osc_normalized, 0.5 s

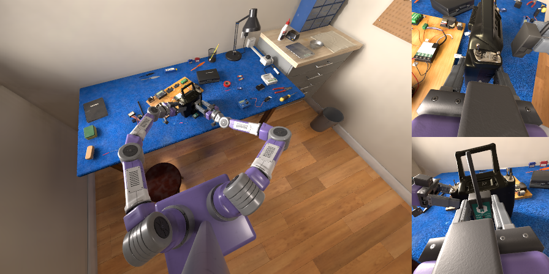R 622 -232 158, 92 39 -9, 39 -92 -1, 44. L 694 -114 120, 36 -83 -42, -92 -39 0, 56. Camera 30 -25 866, 44 -18 -88, -38 -92 0

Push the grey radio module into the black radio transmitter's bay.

[0.133, 0.045, -0.195, -0.004, -0.014, -0.001, 0.27, 0.000, 0.000, 0.000, 0.000, 0.000, 0.000, 0.02]
